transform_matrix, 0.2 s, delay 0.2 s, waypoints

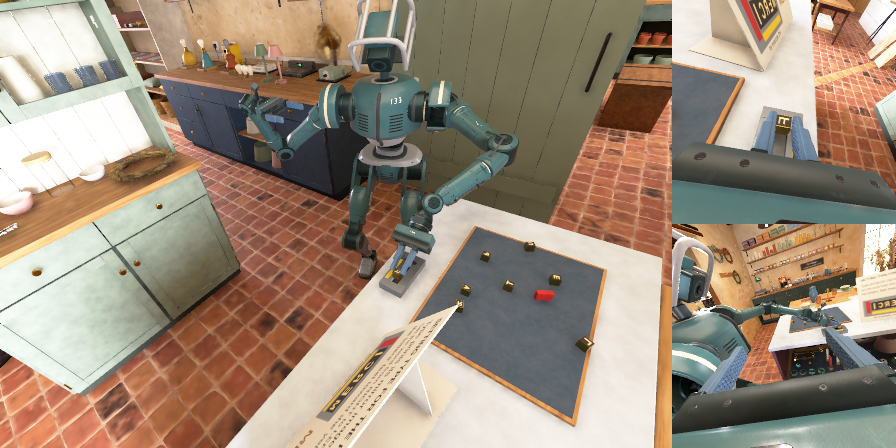R 277 -296 1145, 22 97 -7, 97 -23 -4, 110. L 683 170 860, 81 -29 -51, -35 -94 -2, 21. Base. Camera 1263 249 1516, -71 -31 -64, -31 94 -11
right matrix: 0.055 0.973 0.224 0.277 0.059 -0.227 0.972 -0.296 0.997 -0.040 -0.070 1.145; gripper: 0.110
left matrix: 0.471 -0.348 0.811 0.683 -0.194 -0.937 -0.289 0.170 0.860 -0.021 -0.509 0.860; gripper: 0.021
base: 0.000 0.000 0.000

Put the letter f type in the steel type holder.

right matrix: 0.055 0.973 0.223 0.277 0.059 -0.226 0.972 -0.296 0.997 -0.040 -0.070 1.145
left matrix: 0.472 -0.353 0.808 0.685 -0.194 -0.935 -0.296 0.168 0.860 -0.017 -0.510 0.856; gripper: 0.012
